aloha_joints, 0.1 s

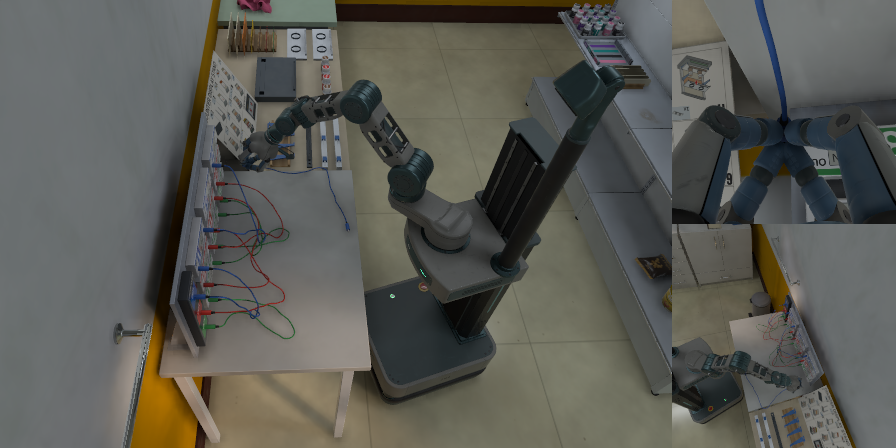R joints 58 -11 37 95 -13 13 -60, 584 -510 904, 54 -26 -80, 82 39 42, 5, tips 0 -14 155, 14 0 155, 0 9 153, -9 0 153. Torso joints 578. Base. Camera 752 764 2189, -23 -57 -79, -94 33 4
[1.019, -0.190, 0.646, 1.661, -0.224, 0.222, -1.039, 0.03, 0.000, -0.014, 0.155, 0.014, 0.000, 0.155, 0.000, 0.009, 0.153, -0.009, 0.000, 0.153, 0.578, 0.000, 0.000, 0.000]

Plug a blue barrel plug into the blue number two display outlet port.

[1.014, -0.187, 0.579, 1.592, -0.267, 0.371, -1.048, 0.00, 0.000, 0.003, 0.144, -0.013, 0.000, 0.136, 0.000, -0.013, 0.136, 0.013, 0.000, 0.136, 0.578, 0.000, 0.000, 0.000]
